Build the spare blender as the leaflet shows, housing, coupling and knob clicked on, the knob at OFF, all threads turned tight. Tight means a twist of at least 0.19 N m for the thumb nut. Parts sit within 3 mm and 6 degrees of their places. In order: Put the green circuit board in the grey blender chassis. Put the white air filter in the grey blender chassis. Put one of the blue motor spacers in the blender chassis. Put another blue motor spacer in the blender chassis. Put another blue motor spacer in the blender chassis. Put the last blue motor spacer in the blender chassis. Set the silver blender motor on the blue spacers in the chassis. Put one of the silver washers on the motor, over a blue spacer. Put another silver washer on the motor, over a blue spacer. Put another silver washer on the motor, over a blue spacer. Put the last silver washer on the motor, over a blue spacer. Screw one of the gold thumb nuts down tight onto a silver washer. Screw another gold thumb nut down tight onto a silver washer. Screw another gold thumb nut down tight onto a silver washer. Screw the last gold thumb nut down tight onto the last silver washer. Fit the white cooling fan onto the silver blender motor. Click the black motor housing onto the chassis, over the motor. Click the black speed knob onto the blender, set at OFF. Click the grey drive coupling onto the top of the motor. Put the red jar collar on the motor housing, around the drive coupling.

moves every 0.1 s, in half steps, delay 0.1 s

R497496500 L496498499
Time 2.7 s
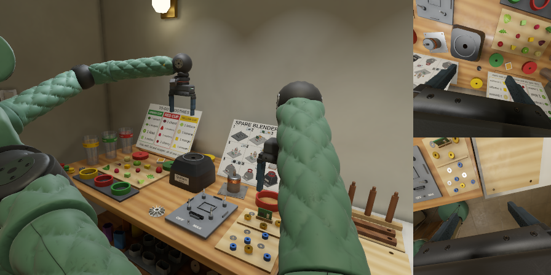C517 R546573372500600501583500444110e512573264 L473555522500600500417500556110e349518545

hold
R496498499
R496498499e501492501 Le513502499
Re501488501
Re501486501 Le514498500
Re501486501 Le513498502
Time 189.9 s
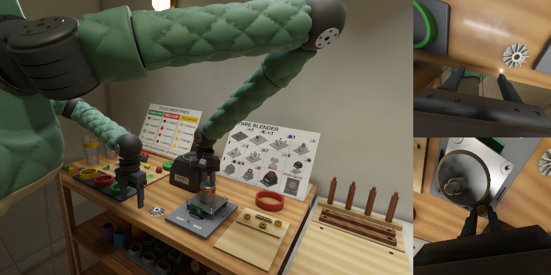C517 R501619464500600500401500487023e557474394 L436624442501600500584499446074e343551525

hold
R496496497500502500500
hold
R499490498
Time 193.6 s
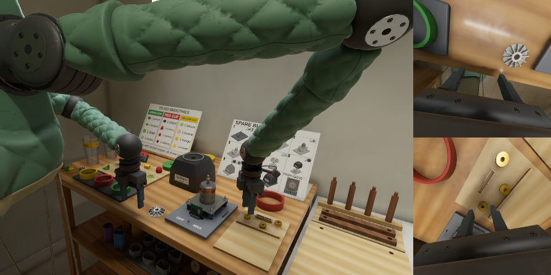C517 R540622435500600500526500403036e557477346 L436624442500600500584499446074e343551525

hold
R497494499
hold
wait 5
R498496496500486500500
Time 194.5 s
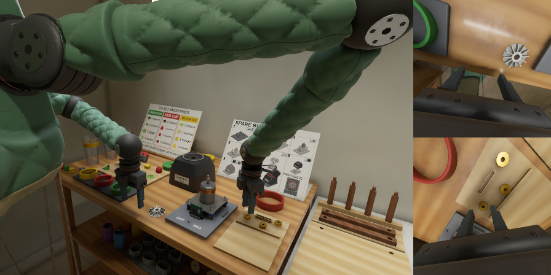C517 R540622435500600500526500403036e557477346 L436624442500600500584499446074e343551525

R498496496500470500500
R498496496499450498500
R499498498499434498500
R498500496500434500500
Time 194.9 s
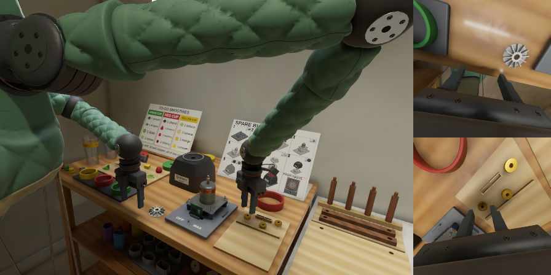C517 R540622434500600500550500414036e557477347 L436624442500600500584499446074e343551525

R498506496500446500500
R498520496500468500500
R497532499
R496530497
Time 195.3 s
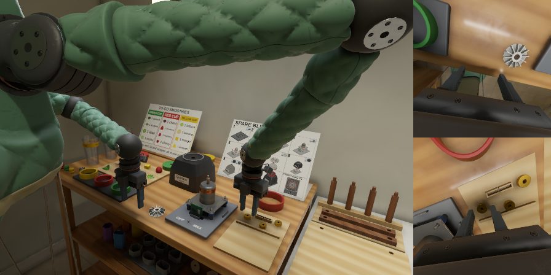C517 R540625434500600500575500434036e558478347 L436624442501600500584499446074e343551525

R499518498502500499481
R499506498
hold
hold
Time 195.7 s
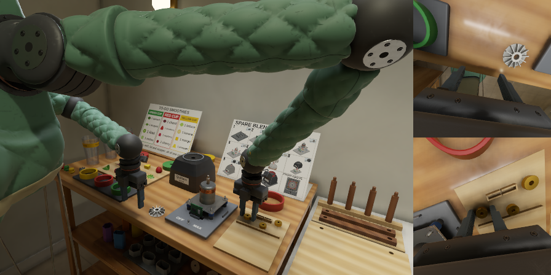C517 R540630434500600500575500434025e558485346 L436624442500600500584499446074e343551525

hold
hold
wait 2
R496482497
R496466497
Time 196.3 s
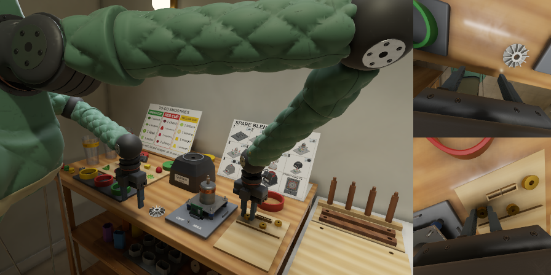C517 R540629434500600500575500434024e558485346 L436624442500600500584499446074e343551525

R496438500
R493416499498498501500
R491398500500496500500
R487392500500494500500
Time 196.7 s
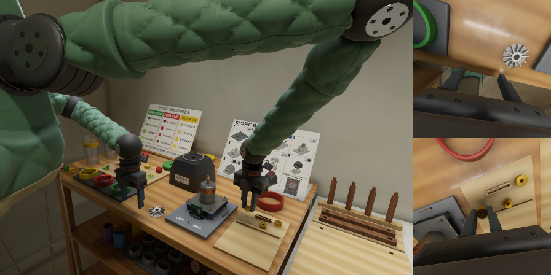C517 R540618434500600500576500435024e556471349 L436624442500600500584499446074e343551525

R479392502500488500500
R468398503500482500500e471422505
R447412506500470500500
R427432510498456501500
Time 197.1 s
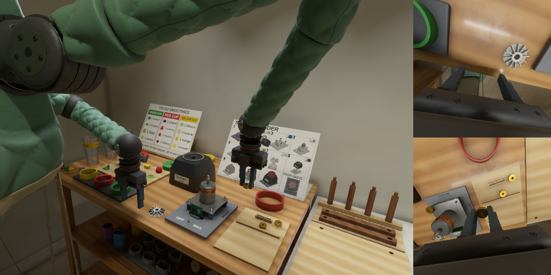C517 R536597435500600501581500441024e549448350 L436624442501600500584499446074e343551525

R407460515498446501500
R399484517500440500500e518532527
R394498517500436500500e526548534
R394500517500436500500e529558537
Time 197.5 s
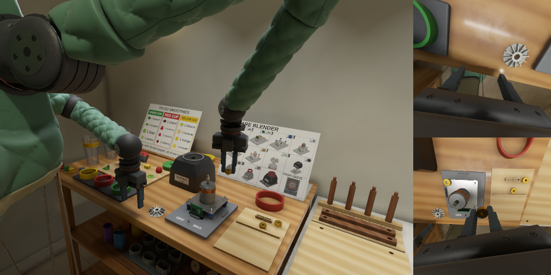C517 R518588438500600500597500475024e548445352 L436624442500600500584499446074e343551525

R400506514500442500500e531566540
R404512514501444502500e534586537
R425524511501456502500e534596528
R453534505501474502500e525580528
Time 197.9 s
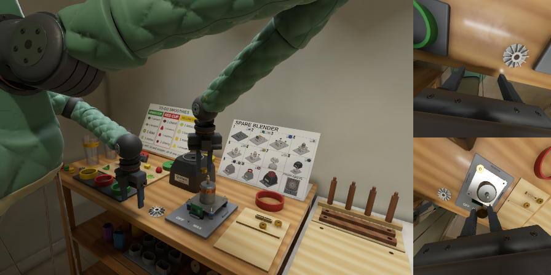C517 R497589442501600500598500519024e554457360 L436624442500600500584499446074e343551525

R470542502500484500500e518550540
R472546503500484500500e506520571
R477556503502488499500e494488606
R481566503502492499500e494488610
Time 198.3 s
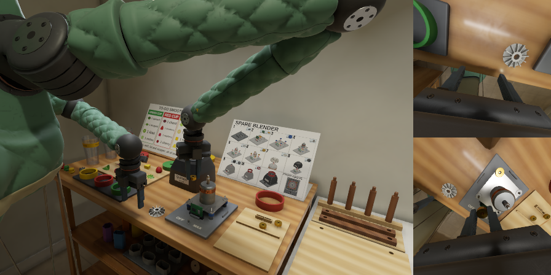C517 R490598443500600500594500534024e558468369 L436624442500600500584500446074e343551525

R488562499500496500500
R494554496
R498534496
R498520496
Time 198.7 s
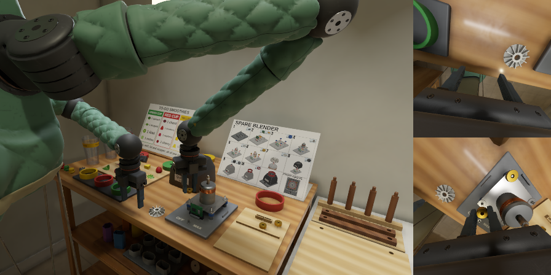C517 R487612444501600499593500538024e557470385 L436624442501600500584499446074e343551525

hold
R496498497500498500500
hold
R497498499500500500500
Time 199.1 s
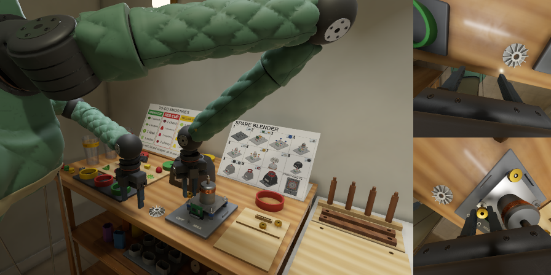C517 R488615443500600500592500538024e558472387 L436624442500600500584499446074e343551525

hold
hold
hold
R500498496
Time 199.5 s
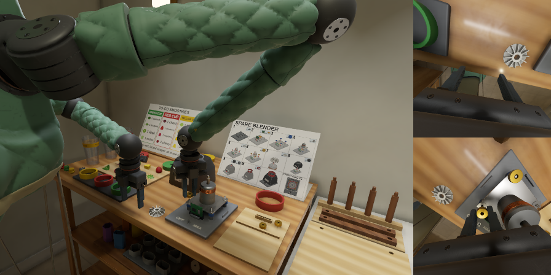C517 R488615444500600500592500538024e558472387 L436624442501600500584499446074e343551525

hold
hold
R497496499
hold
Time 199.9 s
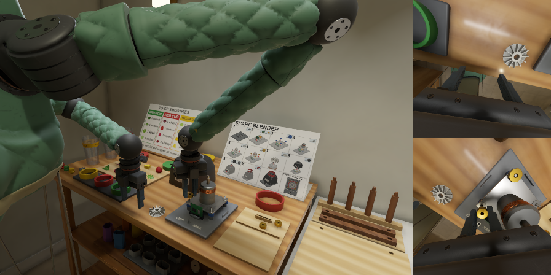C517 R488615443500600500592500538024e558472386 L436624442500600500584499446074e343551525

hold
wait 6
R495496498
hold
hold
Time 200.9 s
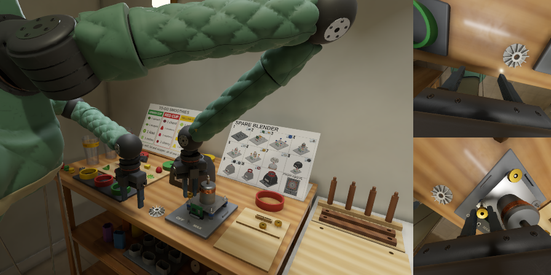C517 R488615443500600500592500538024e558472387 L436624442500600500584499446074e343551525

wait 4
R497500499
R497502499
R497504499
R496506500
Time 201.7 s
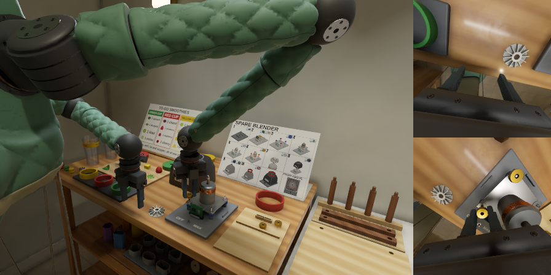C517 R488616443500600500592500538024e558472387 L436624442500600500584499446074e343551525

R497508499
R496508497
R496506497
R498508496
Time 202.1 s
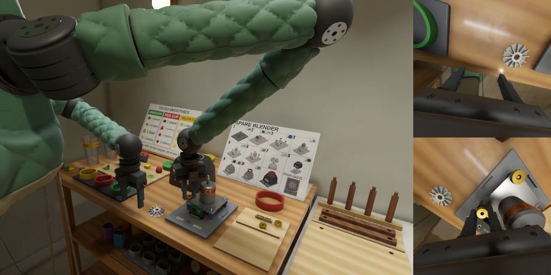C517 R487618444500600500592500538024e558473389 L436624442501600500584499446074e343551525

hold
hold
hold
R498498496500526500500
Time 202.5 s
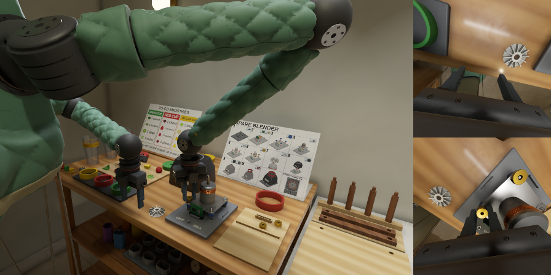C517 R487619444500600500592500538024e558474389 L436624442501600500584499446074e343551525

R498498496500554500500
R498498496500582500500
R498498496500600500500
R496498497500610500500
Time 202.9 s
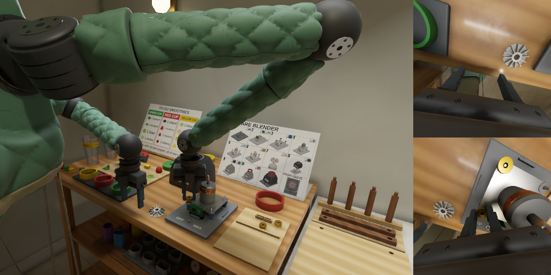C517 R488619444500600500600500495024e560480382 L436624442501600500584499446074e343551525

R496498497500612500500e506548463
R496498497500614500500
R496498497500614500500
R496498497500616500500
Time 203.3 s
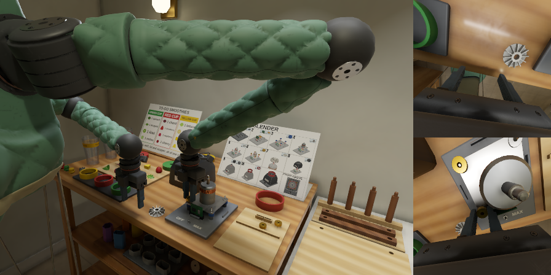C517 R488619444500600500566500425024e561490373 L436624442500600500584499446074e343551525

R496498497500616500500e502510495
R496498497500612500500e502500504
R496498497500612500500
R496498497500614500500
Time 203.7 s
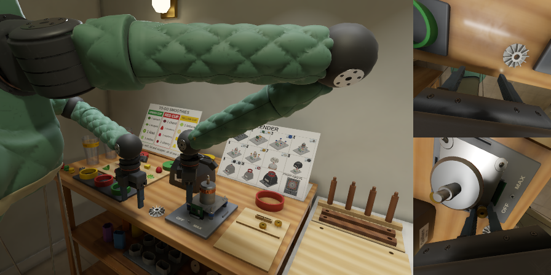C517 R488619443500600500489500401024e561493370 L436624442501600500584499446074e343551525

R497498499500614500500
R497498499500612500500
R497498499500612500500
R497498499500612500500
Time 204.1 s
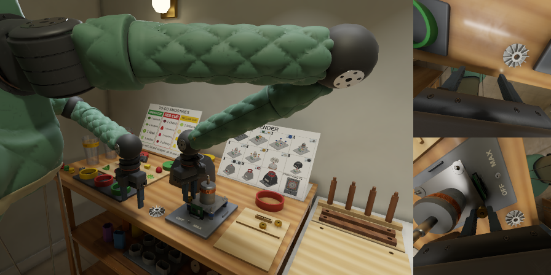C517 R488619443500600500420500440024e561494369 L436624442500600500584499446074e343551525

R497498499500614500500
R497498499500616500500
R497498499502612499500
R499498498502612499500
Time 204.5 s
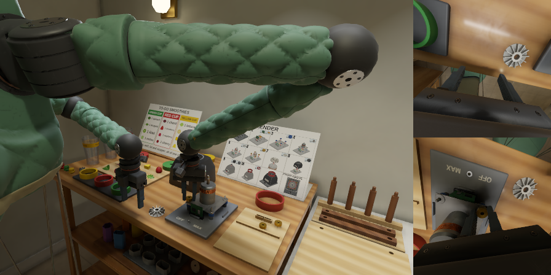C517 R487619443500600500402500519024e561494369 L436624442501600500584499446074e343551525

R499498498500612500500
R499496498500616500500
R499496498500614500500
R499496498500612500500
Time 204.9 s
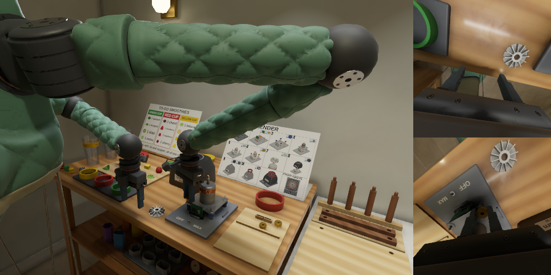C517 R487619443500600500447500585024e561494369 L436624442501600500584499446074e343551525

R499496498500610500500e497486521
R499496498500592500500e497470535
R497498499499566498510e498456550
R496498497499514498506e493432575
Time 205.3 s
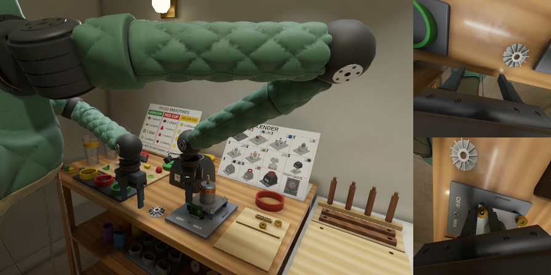C517 R487619444499600500515500599024e561492371 L436624442500600500584499446074e343551525

R498496496499460498500e487430578
R499494498500416500500e483428578
R496498497500392500500e479430584
R499496498500382500500e468422601
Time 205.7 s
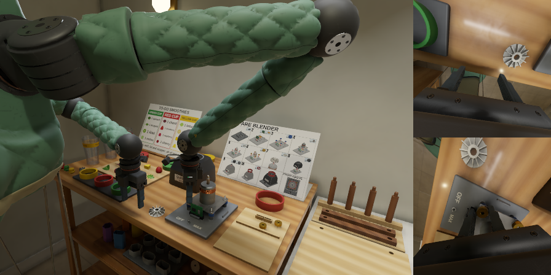C517 R488619443500600500480500598030e559479385 L436624442500600500584499446074e343551525

R499496498500384500500
R497496499500388500500
R496498497500398500500e457440597
R498498496499400498500e444436613
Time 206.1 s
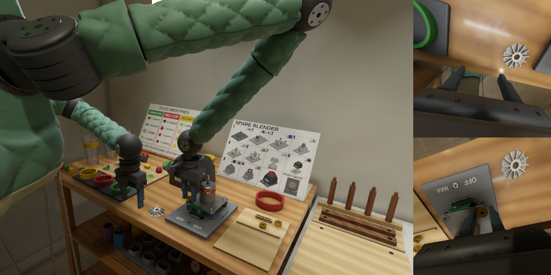C517 R487619444500600500414500552030e552464403 L436624442500600500584499446074e343551525

R497498499500392500500e429434627
R497496499500384500500e415438634
R496496497500382500500e409444632
R496496496499382498500e425462604
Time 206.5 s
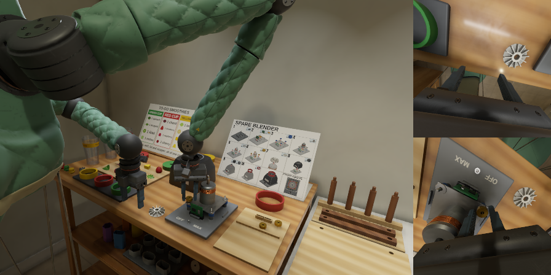C517 R488619444500600500404500474030e540451425 L436624442500600500584499446074e343551525

R496498497500392500500e459486556
R500498496500394500500e478496529
R502498495500398500500e492500515
R498498496500396500500e495504512
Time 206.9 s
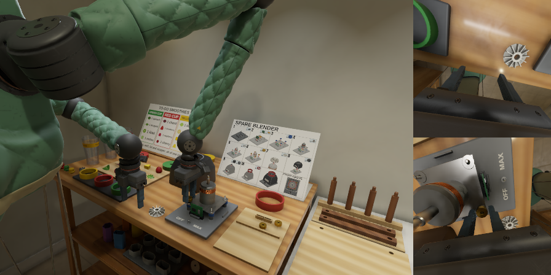C517 R488619443500600500450500413030e531446437 L436624442501600500584499446074e344551525

R497496499500394500500e488502517
R496496500500394500500e488500517
R496496500499394498500e485498523
R497498499499398498500e489500519
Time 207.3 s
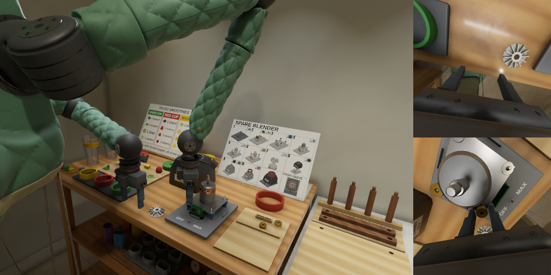C517 R487619443500600500524500403030e531446436 L436624442500600500584499446074e343551525

R499498498500398500500e487500520
R499498498500396500500e487498520
R498496496500396500500e491500513
R496498497500396500500e490500516
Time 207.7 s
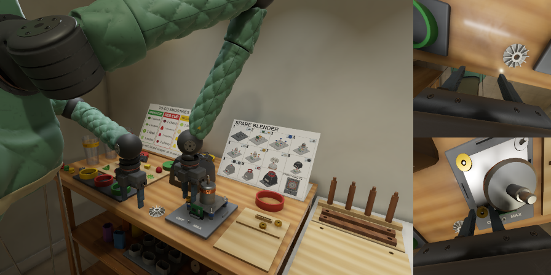C517 R488619444500600500584500446030e531446437 L436624442500600500584499446074e343551525

R496496497500394500500e490500516
R497498499500394500500e493502513
R497496499500394500500e491500513
R498498496500404500497e488500517
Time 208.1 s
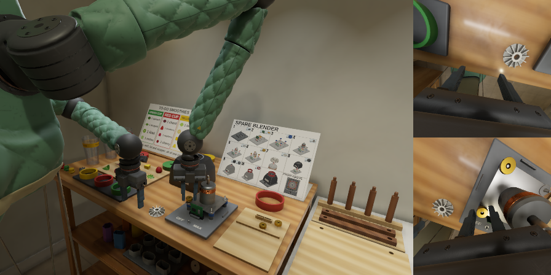C517 R487619444500600500598500518030e531446437 L436624442501600500584499446074e343551525

R498496496499416498500e492502515
R496498497499442498500e496504511
R497498499500472500500
hold
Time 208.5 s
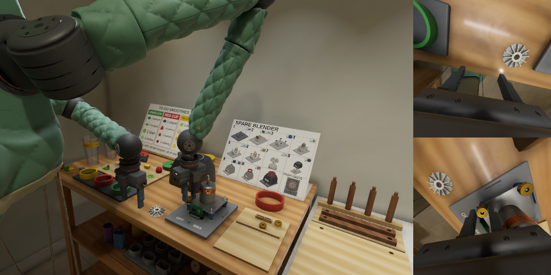C517 R487619443500600500576500565027e531446436 L436624442501600500584499446074e343551525

hold
hold
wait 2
R498496496502526499492e524516472
R498496496502556499500
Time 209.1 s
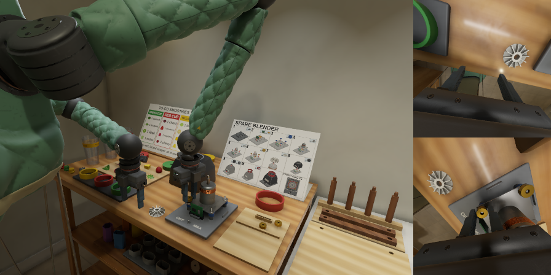C517 R488619444500600500576500565027e532446436 L436624442501600500584499446074e343551525

R498498496500584500500
R497498499500604500500e560552414
R497498499500616500500
R497498499500616500495e561576394
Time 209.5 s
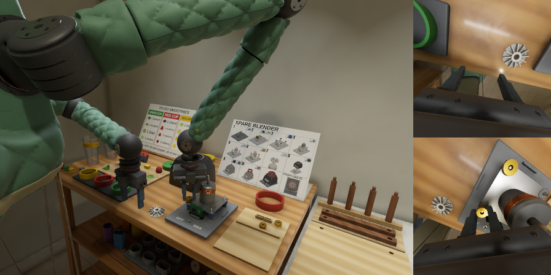C517 R488619443500600500600500506023e544454418 L436624442500600500584499446074e344551525

R497498499502618499500
R497498499502614499500e543580403
R497498499503616501500
R497498499503618501500
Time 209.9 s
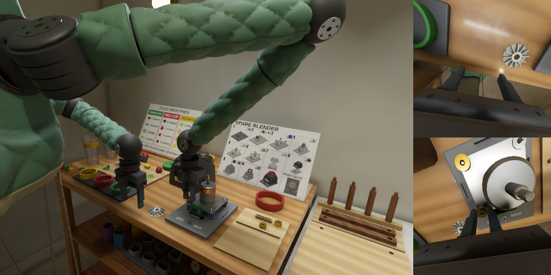C517 R488619443501600500570499429023e556471394 L436624442500600500584499446074e343551525

R497498499503618501500
R497498499500618500500
R497498499500618500500
R497498499502618499500
